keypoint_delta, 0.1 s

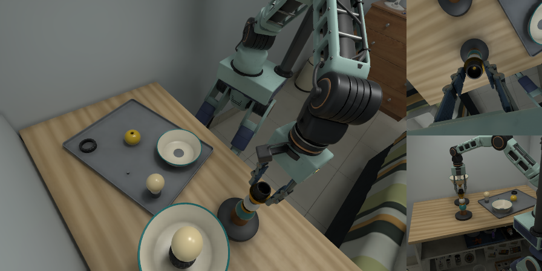R 225 439 231, -2 100 -1, -55 0 84, 48. Camera 667, 13 75 65, 99 -17 0

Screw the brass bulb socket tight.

R500500499523501527477500477
